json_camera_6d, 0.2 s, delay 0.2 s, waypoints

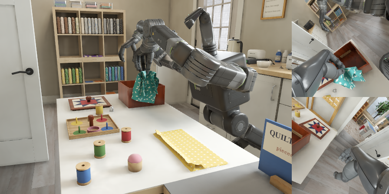R -106 -228 1409, -1 97 25, -94 8 -34, 46, tips 15 16 124, 21 78 125, 4 77 125, -12 78 122, -27 80 109. L 4 -122 1078, -2 96 29, 36 28 -89, 0, tips 14 -38 125, 22 -49 125, 7 -49 125, -13 -47 122, -28 -49 109. Base. Camera 328, 0 -97 -25
{"right": {"position": [-0.106, -0.228, 1.409], "rotation": [0.352, 0.238, -0.905, -0.936, 0.083, -0.343], "gripper": 0.046, "thumb": [0.015, 0.016, 0.124], "index": [0.021, 0.078, 0.125], "middle": [0.004, 0.077, 0.125], "ring": [-0.012, 0.078, 0.122], "little": [-0.027, 0.080, 0.109]}, "left": {"position": [0.004, -0.122, 1.078], "rotation": [0.932, -0.088, 0.352, 0.362, 0.279, -0.889], "gripper": 0.000, "thumb": [0.014, -0.038, 0.125], "index": [0.022, -0.049, 0.125], "middle": [0.007, -0.049, 0.125], "ring": [-0.013, -0.047, 0.122], "little": [-0.028, -0.049, 0.109]}, "base": [0.000, 0.000, 0.000]}

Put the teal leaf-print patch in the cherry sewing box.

{"right": {"position": [-0.106, -0.227, 1.408], "rotation": [0.352, 0.233, -0.906, -0.936, 0.080, -0.343], "gripper": 0.047, "thumb": [0.015, 0.016, 0.124], "index": [0.021, 0.078, 0.125], "middle": [0.005, 0.077, 0.125], "ring": [-0.012, 0.078, 0.122], "little": [-0.027, 0.080, 0.109]}, "left": {"position": [-0.015, -0.094, 1.134], "rotation": [0.931, -0.092, 0.354, 0.366, 0.267, -0.892], "gripper": 0.000, "thumb": [0.021, -0.077, 0.103], "index": [0.019, -0.026, 0.113], "middle": [0.005, -0.038, 0.119], "ring": [-0.013, -0.048, 0.122], "little": [-0.028, -0.049, 0.109]}, "base": [0.000, 0.000, 0.000]}
